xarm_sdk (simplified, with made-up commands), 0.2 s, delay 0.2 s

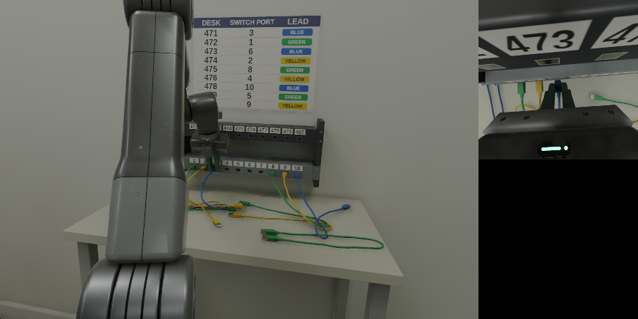R 613 298 909, 45 16 -88, 34 -94 0, 12. Base. Camera -145 -244 1144, 84 50 -22, 51 -86 3
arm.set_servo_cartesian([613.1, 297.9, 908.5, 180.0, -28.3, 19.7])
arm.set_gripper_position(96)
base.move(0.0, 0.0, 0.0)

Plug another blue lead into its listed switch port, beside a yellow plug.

arm.set_servo_cartesian([624.5, 301.7, 908.9, 180.1, -29.2, 19.6])
arm.set_gripper_position(3)
